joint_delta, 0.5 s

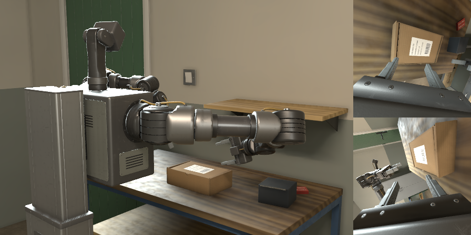R joints 89 50 -109 99 -9 37 -21, 546 -139 180, 0 94 -34, 0 -34 -94, 70. L joints 104 33 -101 108 -57 7 -14, 547 113 182, 16 -42 -89, -7 -91 42, 70. Torso joints 694. Base. Camera -759 -1103 598, 72 67 -17, 68 -73 -1

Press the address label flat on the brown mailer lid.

done
